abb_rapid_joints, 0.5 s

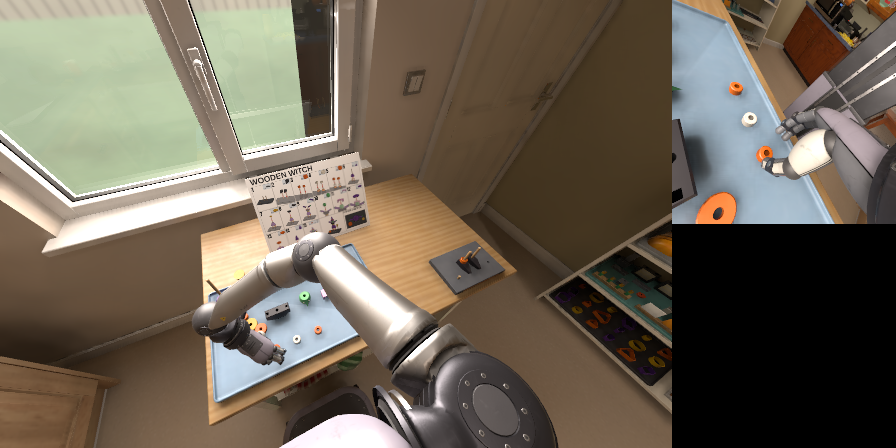R joints 84 -9 56 76 116 88 52, 326 62 48, 10 -18 -98, -86 -50 0, 36, tips 12 15 104, 20 64 106, 5 64 106, -9 34 55. Torso joints 830. Base. Head -23 49. Camera 123 -31 720, 61 -26 -75, -40 -92 0
MoveAbsJ [83.8,-9.3,56.3,75.6,116.0,88.1,52.3], vmax, fine, tool0;
g_MoveTo 36.4;
Set_thumb [12.4,14.9,104.4];
Set_index [20.4,63.8,105.6];
Set_middle [5.4,64.0,105.6];
Set_ring [-8.6,33.8,55.2];
Set_torso [829.8];
Set_base [0.0,0.0,0.0];
Set_head [-23.4,48.6];

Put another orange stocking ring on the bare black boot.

MoveAbsJ [79.6,-11.5,53.9,69.7,114.4,87.5,49.6], vmax, fine, tool0;
g_MoveTo 36.1;
Set_thumb [12.5,14.8,104.5];
Set_index [20.4,63.8,105.5];
Set_middle [5.3,64.0,105.6];
Set_ring [-8.6,33.8,54.9];
Set_base [-0.1,0.0,0.0];
